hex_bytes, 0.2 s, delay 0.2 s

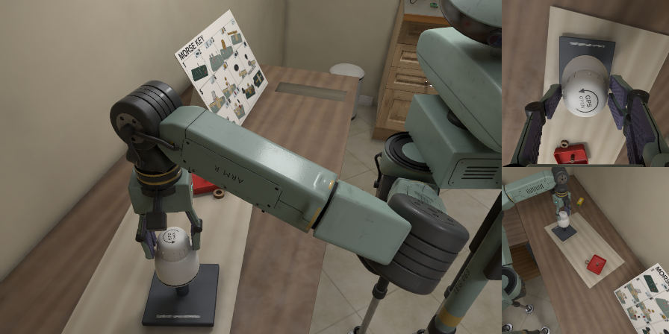R -129 491 404, 0 100 0, -100 0 -8, 63. Base. Camera 664, 0 63 77, 100 0 0

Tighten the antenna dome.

8008008007FC80444D7A1800800800
